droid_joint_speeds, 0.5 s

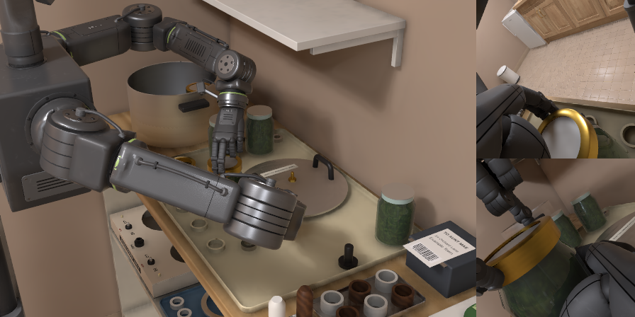R joints 72 46 -112 95 3 41 135, 400 -36 93, -66 70 -25, 73 69 0, 81, tips 13 -16 100, 18 95 101, 3 96 102, -11 96 99, -23 91 84. L joints 92 22 -98 96 124 -63 -64, 408 -41 164, 0 0 -100, 62 79 0, 67, tips 11 0 105, 21 -80 106, 6 -81 106, -9 -36 47, -18 -35 43. Torso joints 793. Base. Camera -91 -1122 832, 39 78 -49, 89 -46 -3

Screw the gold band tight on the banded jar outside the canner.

[-0.75, 0.37, 0.72, 0.61, 0.49, -0.98, -0.61, 0.00, 0.000, -0.002, 0.000, 0.000, 0.000, 0.000, 0.000, 0.000, 0.000, 0.000, 0.000, 0.000, 0.000, 0.000, 0.000, 0.37, 0.18, -0.43, 0.53, -0.58, 0.89, 1.53, 0.35, 0.003, 0.000, 0.000, 0.000, 0.000, 0.000, 0.000, 0.000, 0.000, 0.000, 0.000, 0.000, 0.000, 0.000, 0.000, 0.000, 0.000, 0.000, 0.000]
